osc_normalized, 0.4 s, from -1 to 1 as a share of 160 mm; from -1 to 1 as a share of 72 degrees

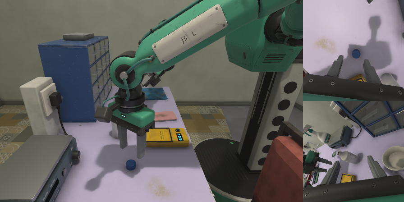R 649 233 127, 64 63 -43, 31 -73 -61, 68. L 645 519 74, -1 0 -100, 77 -64 -1, 51. Camera 618 888 375, -5 -91 -41, -100 4 3

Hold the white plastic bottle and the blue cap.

[-0.015, 0.232, -0.142, -0.175, -0.372, 0.136, -0.23, 0.000, 0.000, 0.000, 0.000, 0.000, 0.000, 0.08]
